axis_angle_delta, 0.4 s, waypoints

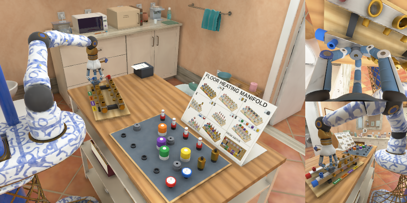R 443 407 103, -1 1 -100, -39 -92 -1, 29, tips 0 -23 146, 21 8 146, -16 16 146. Base. Camera -25 -960 801, 47 71 -52, 84 -55 1

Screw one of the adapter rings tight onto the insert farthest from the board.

position: 0.1 -0.1 -0.2; rotation: 0.32 0.51 -0.80 0.2; gripper: 4.1; thumb: 0.0 -0.7 0.0; index: 0.5 0.6 0.0; middle: -0.9 0.1 0.0
base: 0.0 0.0 0.0
